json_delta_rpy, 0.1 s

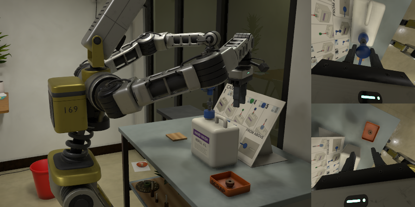R 495 -229 311, 0 0 -100, -83 -56 0, 47. L 529 24 306, 0 0 -100, -100 0 0, 39. Base. Camera -209 -1184 612, 36 90 -26, 93 -38 -1

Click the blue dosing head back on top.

{"left": {"position": {"x": -0.1, "y": 0.0, "z": -7.0}, "grip": 0.26}}
